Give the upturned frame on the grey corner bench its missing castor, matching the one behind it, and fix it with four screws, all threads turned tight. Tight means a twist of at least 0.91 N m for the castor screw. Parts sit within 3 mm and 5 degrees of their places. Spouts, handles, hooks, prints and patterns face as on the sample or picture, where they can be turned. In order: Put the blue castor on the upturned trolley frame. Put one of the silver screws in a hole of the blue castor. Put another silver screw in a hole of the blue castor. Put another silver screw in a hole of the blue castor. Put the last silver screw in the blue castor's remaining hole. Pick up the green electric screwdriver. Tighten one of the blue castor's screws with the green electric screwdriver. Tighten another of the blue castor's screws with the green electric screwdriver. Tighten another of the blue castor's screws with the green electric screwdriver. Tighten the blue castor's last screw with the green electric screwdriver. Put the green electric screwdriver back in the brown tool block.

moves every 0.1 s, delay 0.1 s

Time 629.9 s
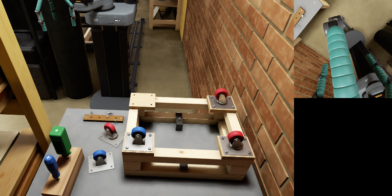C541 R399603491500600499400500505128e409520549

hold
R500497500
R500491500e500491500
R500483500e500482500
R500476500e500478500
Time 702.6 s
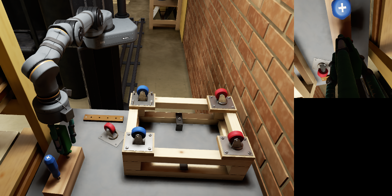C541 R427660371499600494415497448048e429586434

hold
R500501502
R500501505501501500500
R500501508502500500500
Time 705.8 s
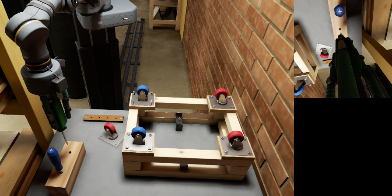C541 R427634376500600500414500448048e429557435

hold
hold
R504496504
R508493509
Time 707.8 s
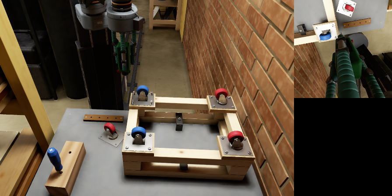C541 R481613432500600500414500448048e454510475

R516507517
R506509507
R500506502
R499501500
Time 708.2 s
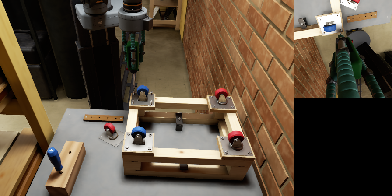C541 R486617438500600500414500448048e459509478

hold
hold
R500501500499500500500
R500502500498500500500
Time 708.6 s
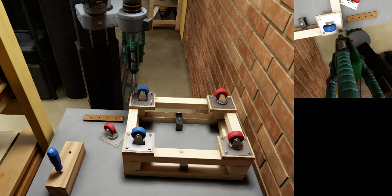C541 R486617438500600500414500448048e459509478

R500502501498500500500
R500502501498500501500
R500503501
R500504500
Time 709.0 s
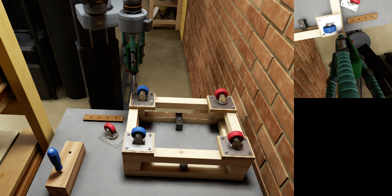C541 R486618439499600497414498448048e459509479

R500504499
R500503500
R500503500
hold
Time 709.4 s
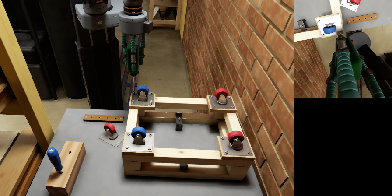C541 R486619439499600497414498449048e460510478

R500504500
hold
hold
hold
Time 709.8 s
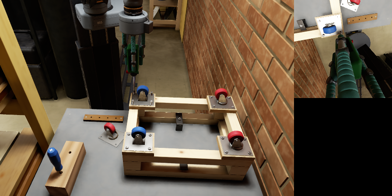C541 R486620439499600497415498448048e460510478

R500504500
hold
hold
hold
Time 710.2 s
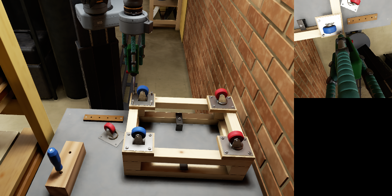C541 R487620439499600497415497447048e460510478

hold
hold
R499504500500502499500
hold
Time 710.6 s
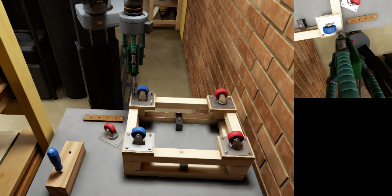C541 R487620439499600497415497447048e460510478

R500504500
R500504500
hold
hold
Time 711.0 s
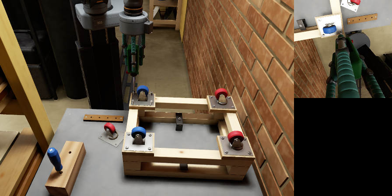C541 R487620439499600497415497447048e460510478

R500504500
hold
hold
R500504500
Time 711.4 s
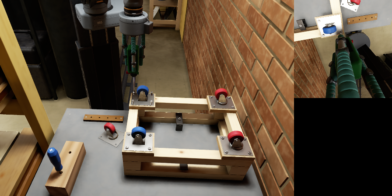C541 R487620439499600497415497448048e460510478

hold
hold
R499504500
hold
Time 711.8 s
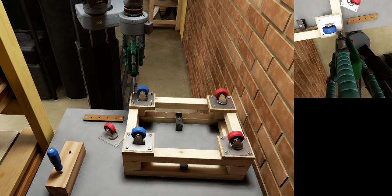C541 R487620439499600497415497448048e460510478

R500504500
R500504500
hold
hold
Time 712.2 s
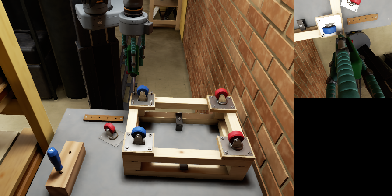C541 R487621439499600497415497447048e460510478

R500504500
hold
hold
R500504500
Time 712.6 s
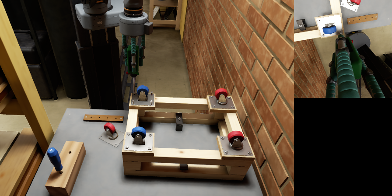C541 R487621439499600497415497447048e460510478

hold
hold
R500504500
hold
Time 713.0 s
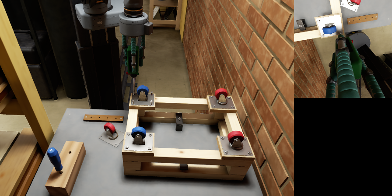C541 R487621439499600497415498447048e460510477

hold
hold
hold
hold
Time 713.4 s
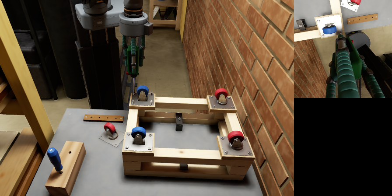C541 R487621439499600497415498447048e461510477

hold
R500501500
R500499500
R500498500
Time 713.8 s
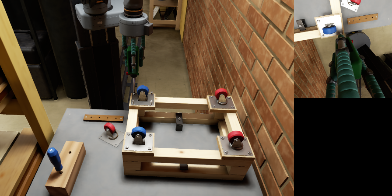C541 R487621439499600497415498448048e460510477

hold
R500499500
R500501500
hold
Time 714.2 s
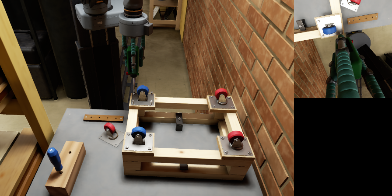C541 R486621439499600497415498448048e460510477

hold
R500502500
hold
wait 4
R500503500
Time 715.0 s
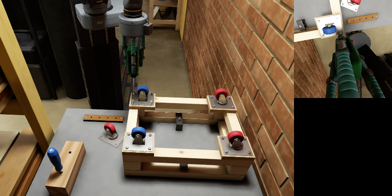C541 R486621439499600497415498448048e460510477

hold
hold
hold
hold
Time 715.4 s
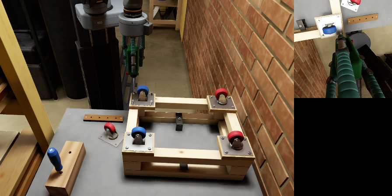C541 R486621439499600497415498448048e460510477

hold
hold
R500503499
hold
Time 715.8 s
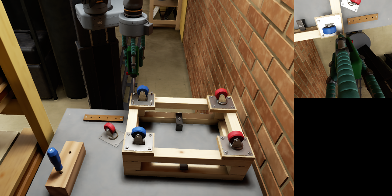C541 R486622439499600497415498448048e460510477

R500504500
hold
hold
hold
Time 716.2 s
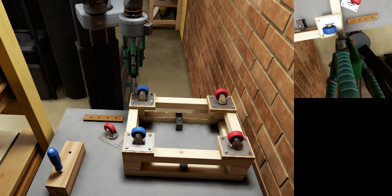C541 R486622439499600497415498448048e461510477

hold
hold
hold
hold
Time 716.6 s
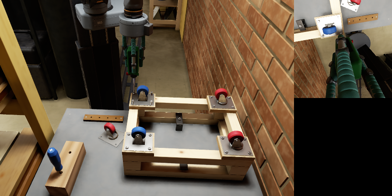C541 R487622439499600497415497448048e461510477

hold
R500503500
hold
R500504500
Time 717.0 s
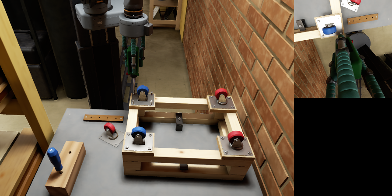C541 R487622439499600497415497448048e461510477

hold
hold
hold
hold
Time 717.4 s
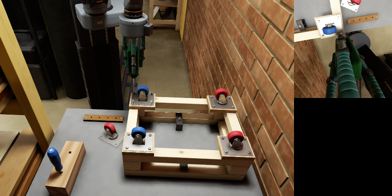C541 R487622439499600497415497448048e461510477

hold
hold
hold
hold
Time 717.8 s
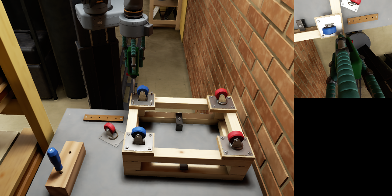C541 R487622439499600497415497448048e461511477

R500503500
hold
R500503500
hold
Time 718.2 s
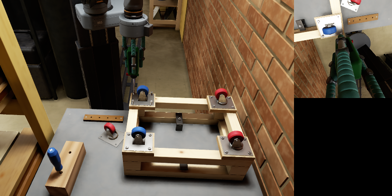C541 R487622439499600497415498448048e461511477

R500504500
hold
hold
hold
hold
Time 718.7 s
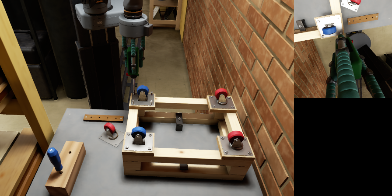C541 R486622439499600497415498448048e461510477

hold
R500504499
hold
hold
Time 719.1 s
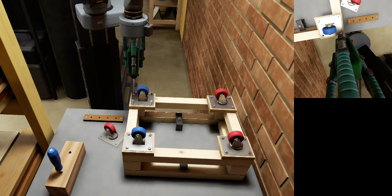C541 R487623439499600497415497447048e461511477

R500504500
hold
R500504500
hold
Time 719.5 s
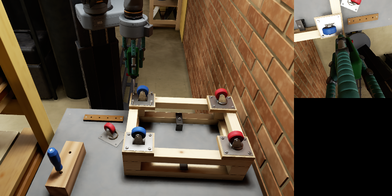C541 R487623439499600497415498448048e461511477

hold
hold
R500504500
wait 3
R500505500500503499500
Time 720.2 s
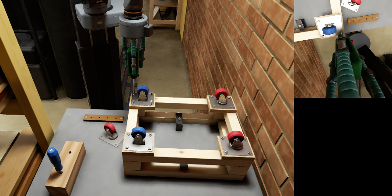C541 R486623439499600497415498447048e461511477

R500505500500504499500
hold
hold
R500505500500505499500
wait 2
R500502500500502499500
R501499500500500500500
R501495500500500500500
R501490500
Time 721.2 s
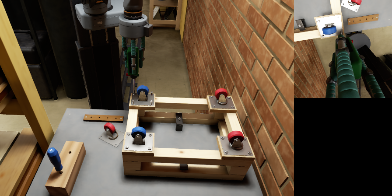C541 R486623439499600497415498447048e461511477

R506482500
R512479500
R526487499
R538496497500501500500
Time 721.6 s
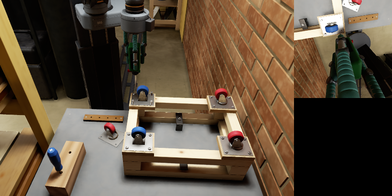C541 R490616439499600497415498447048e462510479

R539501497500502500500
R531502498
R517503500
R507505500
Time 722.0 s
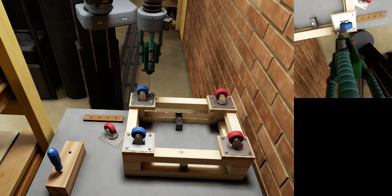C541 R504617438499600498414498448048e471513477

R502506500
R500506500
R500504500
R500503499
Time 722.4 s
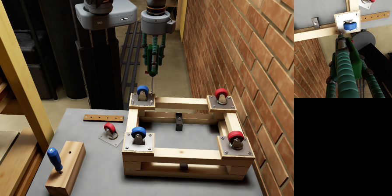C541 R506619438499600498414498448048e473514476

R500503499
R500504499
hold
hold
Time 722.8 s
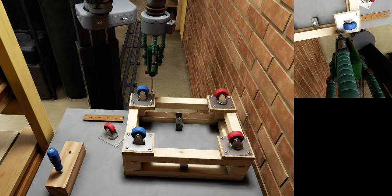C541 R506619438499600498414498448048e473514476

R500505499
hold
hold
hold
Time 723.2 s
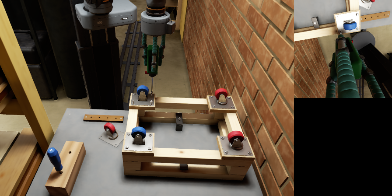C541 R506620438499600497415498448048e473514476

R500505499
hold
hold
hold
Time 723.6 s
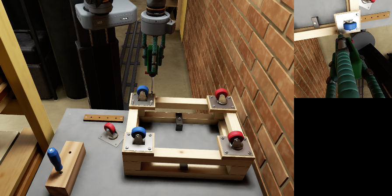C541 R506620438499600497415498447048e473514476

R500505499
hold
R500505499
hold
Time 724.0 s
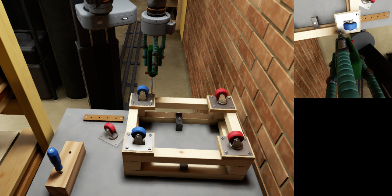C541 R506620438499600497415498447048e473514476

R500505499
hold
R500505499
R500505499499502499500
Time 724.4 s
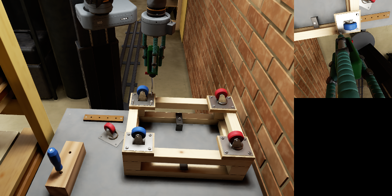C541 R506620438499600498415498447048e473514476

hold
R500505499
hold
R500505499
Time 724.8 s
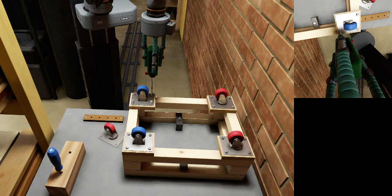C541 R506620438499600497415498447048e473514476

hold
hold
R500505499
hold
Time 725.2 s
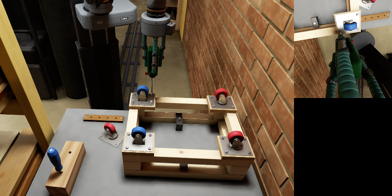C541 R506621438499600498415498447048e473515476

hold
hold
hold
R500504499
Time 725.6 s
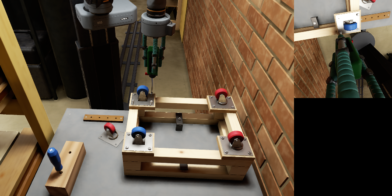C541 R506621438499600498415498447048e474515476

hold
hold
R500504499
R500505499500502499500
